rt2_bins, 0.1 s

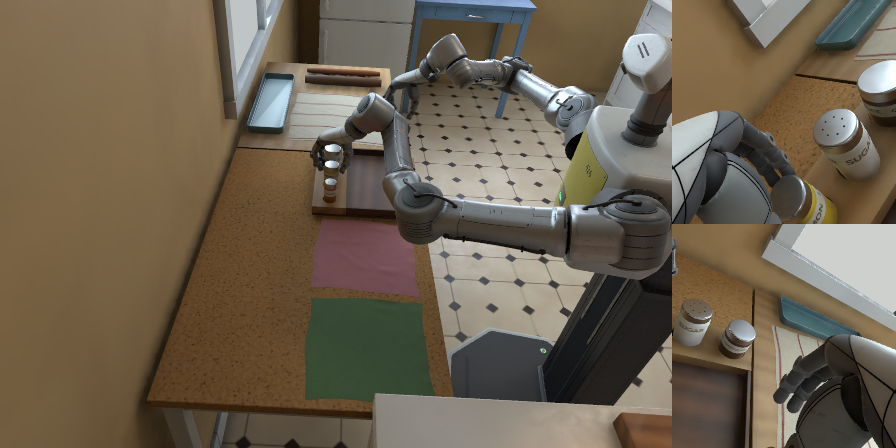R 557 -386 187, -1 0 -100, 96 -29 -1, 41, tips 14 22 134, 25 80 135, 6 80 135, -11 81 132. L 721 -173 103, 2 2 -100, -98 20 -2, 46, tips 13 -18 134, 25 -80 136, 6 -82 136, -11 -75 131. Base. Camera 509 969 871, 12 -75 -65, -98 -20 5

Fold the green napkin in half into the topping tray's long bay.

0 139 144 127 128 128 133 152 128 128 128 128 128 128 128 128 128 128 128 128 124 145 134 126 128 130 103 128 130 128 128 126 128 128 126 128 128 125 128 128 128 128
